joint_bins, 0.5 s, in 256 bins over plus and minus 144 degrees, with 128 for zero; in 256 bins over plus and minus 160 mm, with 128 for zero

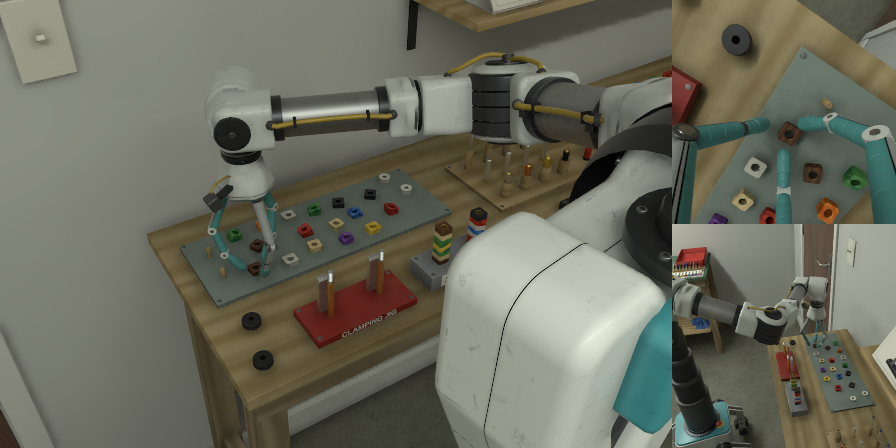R joints 67 27 -79 85 71 -89 62, 620 -104 23, -5 0 -100, 99 -10 -5, 35, tips 0 -24 200, 21 12 200, -21 12 200. Torso joints 419. Camera -102 308 748, 61 -49 -62, -63 -78 -1

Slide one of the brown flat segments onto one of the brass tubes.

128 128 128 128 128 128 128 47 128 130 128 126 127 128 130 127 128 128
